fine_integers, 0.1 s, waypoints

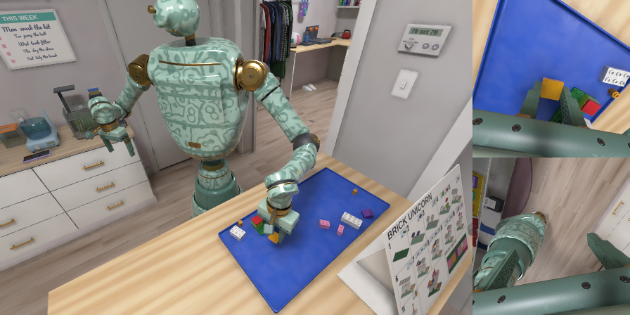R 241 -336 148, -3 0 -100, 0 -100 0, 110. L 418 399 86, 2 1 -100, -35 -94 -1, 31. Base. Camera 826 426 686, -76 -27 -60, -32 95 -3
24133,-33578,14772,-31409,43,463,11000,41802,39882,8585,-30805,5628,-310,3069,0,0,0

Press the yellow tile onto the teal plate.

24149,-33490,14699,-31415,40,456,11000,36778,39953,10586,-30486,7523,-63,0,21,5,-3
